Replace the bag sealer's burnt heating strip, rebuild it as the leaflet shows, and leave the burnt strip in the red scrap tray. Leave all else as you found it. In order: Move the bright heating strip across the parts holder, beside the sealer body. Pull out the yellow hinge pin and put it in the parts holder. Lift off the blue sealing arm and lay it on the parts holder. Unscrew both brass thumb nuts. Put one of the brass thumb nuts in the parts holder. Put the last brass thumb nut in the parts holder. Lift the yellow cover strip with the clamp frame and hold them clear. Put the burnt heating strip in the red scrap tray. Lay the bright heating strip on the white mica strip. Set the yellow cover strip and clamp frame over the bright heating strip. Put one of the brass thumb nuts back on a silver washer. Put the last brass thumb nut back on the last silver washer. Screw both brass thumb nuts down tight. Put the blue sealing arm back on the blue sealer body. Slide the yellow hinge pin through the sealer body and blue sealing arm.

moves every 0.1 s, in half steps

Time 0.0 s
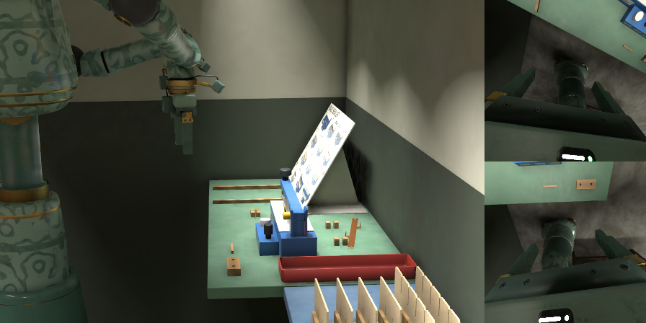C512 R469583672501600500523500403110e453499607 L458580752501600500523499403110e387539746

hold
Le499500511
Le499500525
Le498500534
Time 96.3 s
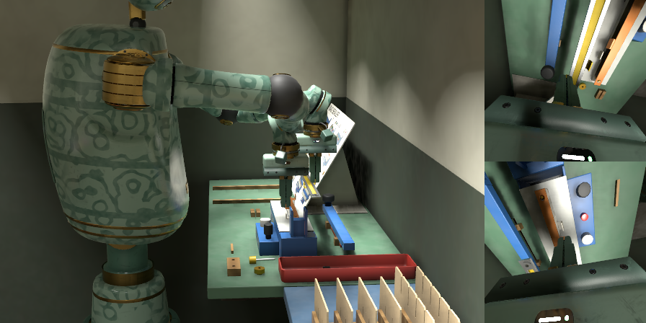C512 R530627700500600500400500496001e523549632 L551622740500600500400500497001e493576782

R497516500
R497518500
R500516500
R500510500
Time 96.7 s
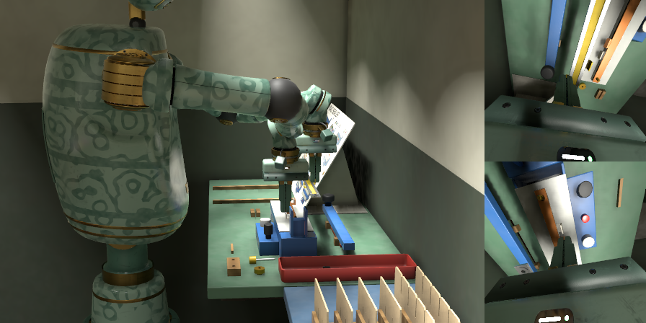C512 R529630700500600500400500496001e523551633 L551622740500600500400500497001e493576782

hold
hold
R503504497
R504504496
R504504496
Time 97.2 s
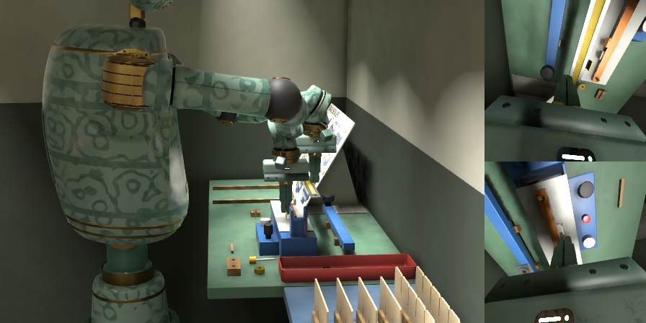C512 R530631700500600500400500496001e523551632 L551622740500600500400500497001e493577782

hold
R500498500
R499498501
R497498503
R496498504
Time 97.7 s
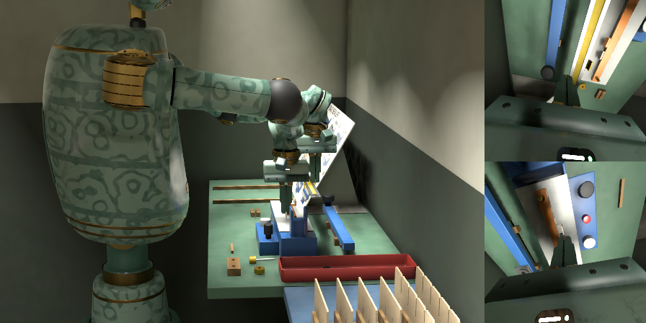C512 R530631700500600500400500496001e522551632 L552622740500600500400500497001e493576782

R494498505
R494498505
hold
hold
R497500503
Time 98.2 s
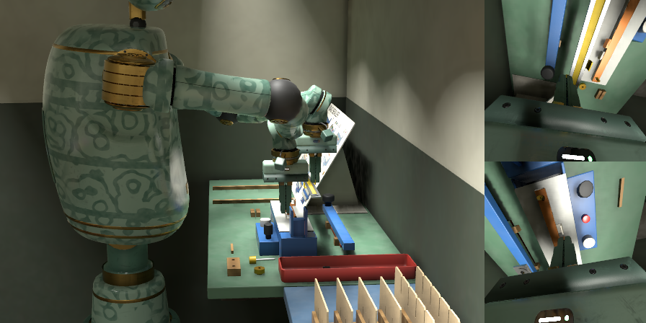C512 R530631700501600500400501497001e522551633 L552622740500600500400500497001e493576782

R500500500
hold
hold
hold
R499500501500500500511
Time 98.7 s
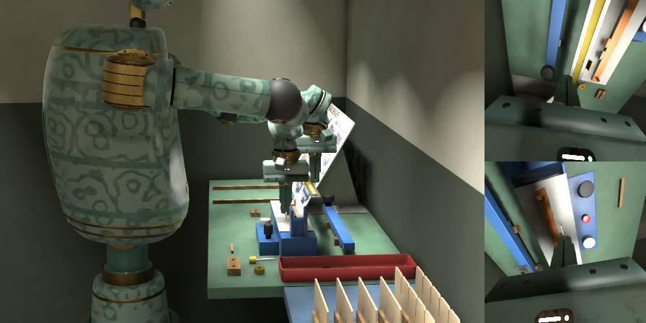C512 R530631700500600500400500497001e522552633 L551622740500600500400500497001e493576782

hold
hold
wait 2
R499500499
R499490499
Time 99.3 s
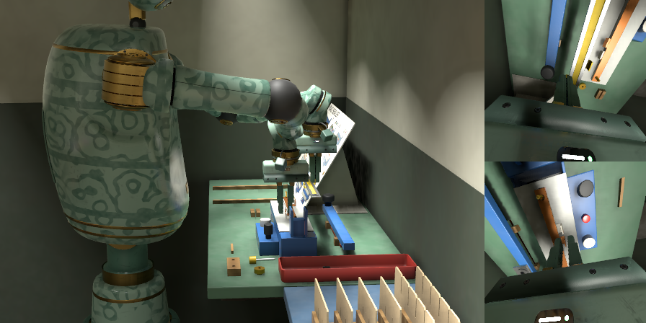C512 R530631701500600500400500497012e522552633 L551622740500600500400500497001e493576782

R500472500
R498452486 L497498494
R494438460 L495500486
R484448434500500500514 L491500475
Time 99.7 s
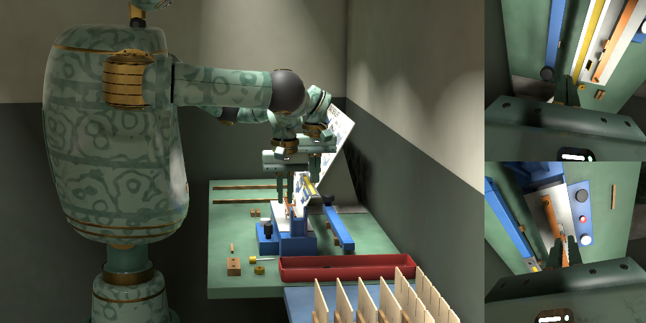C512 R529622697501600500400501497012e524545628 L551622739500600500400500497001e493577782

R469470412 L489500467
R461486403499500501514 L489498464
R460496407 L488498463
R466500426 L486500464
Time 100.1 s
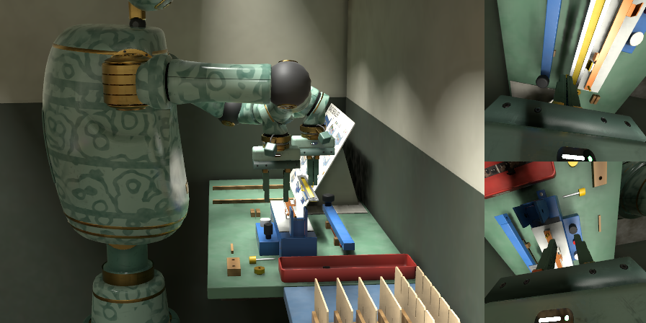C512 R522618678501600500400501497034e525540609 L549622732500600500400500497001e495577779

R475500448 L488502465
R485500471 L488500465
R494500487 L485500465e504510483
L481500466
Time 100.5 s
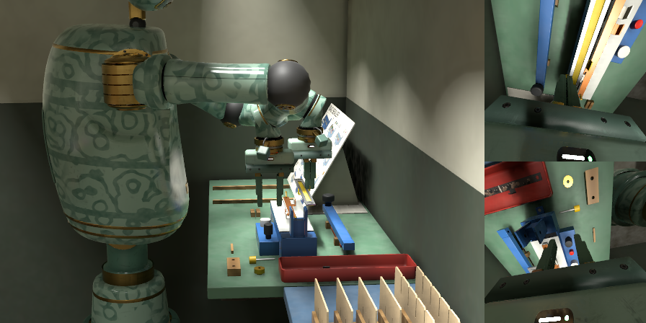C512 R519618670500600500400500497034e524540602 L546622724500600500400500497001e496578776

L478502469
L475502472
R499500501 L472502474
L473502476
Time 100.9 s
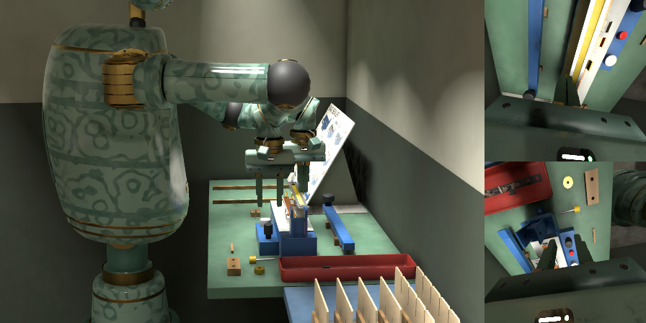C512 R519618670500600500400500497034e524540603 L541623718500600500400500497001e497579774

L476504479
L481506485
L490508492
L496508496
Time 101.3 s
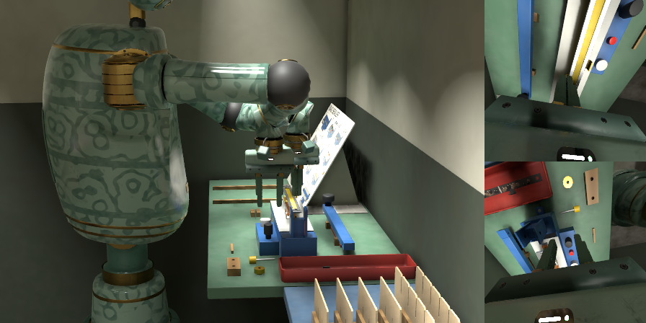C512 R518618671500600500400500497034e524540603 L537625715500600500400500497001e496580774

hold
hold
hold
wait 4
R494502484 L499504501
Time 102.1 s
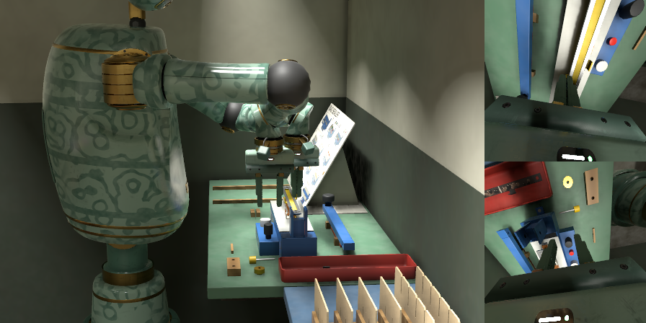C512 R518618670500600500400500497034e524540603 L537625714500600500400500497001e496581774

R486504464 L499510501
R478512442 L499512499
R474522429 L499512499
R476544425 L500514500
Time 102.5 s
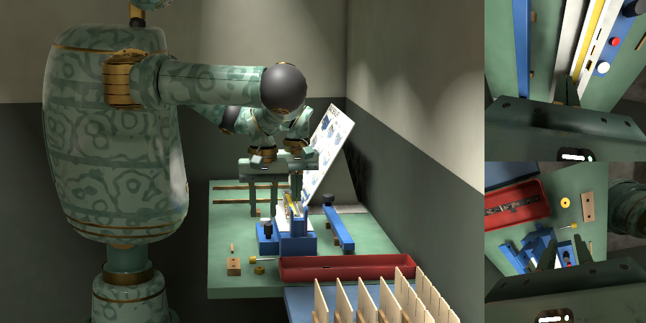C512 R514622657500600500400500496034e522540592 L537628715500600500400500497001e495582773

R480564430 L500514500
R487574447 L500514500
R495572464 L499512501
R498556480 L499508501
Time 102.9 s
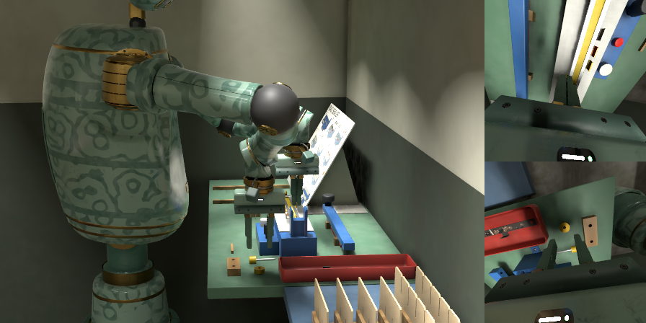C512 R512638647500600500400500497034e518549584 L537631714500600499400500497001e494584773

R499534487
R500516494
hold
R500500500
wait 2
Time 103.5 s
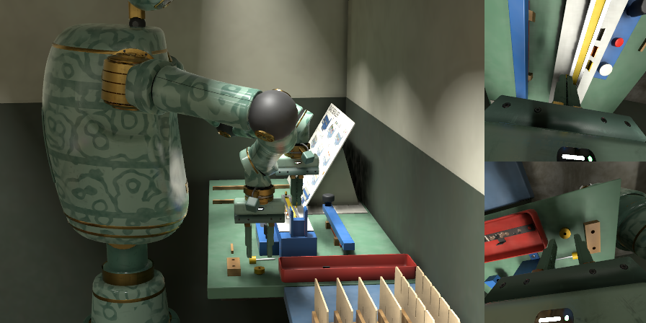C512 R512641646500600500400500497034e517551583 L537631714500600499400500497001e494584773

L501502499
L504502496
hold
hold
